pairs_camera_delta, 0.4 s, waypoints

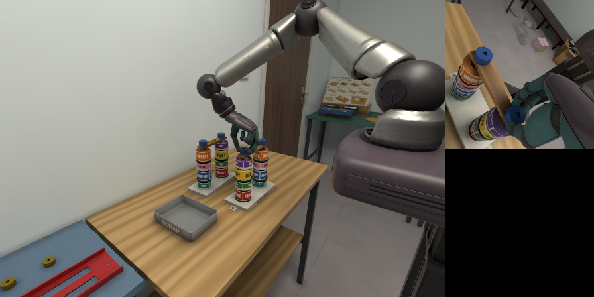R 74 1 775, 1 94 35, 99 3 -10, 21, tips 17 28 124, 24 66 125, 3 62 125, -10 43 56, -22 42 51. Base. Camera 1283, 0 -94 -35

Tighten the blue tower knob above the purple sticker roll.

position x=+0 y=-1 z=+1 rotation rx=+0.5 ry=+29.1 rz=+11.0 grip=+5 thumb thumb_x=+0 thumb_y=-4 thumb_z=+0 index index_x=+0 index_y=+4 index_z=+0 middle middle_x=+0 middle_y=+4 middle_z=+0 ring ring_x=+0 ring_y=+0 ring_z=+0 little little_x=+0 little_y=+0 little_z=+0 | base forward=+0 left=-1 turn_left=+0.0
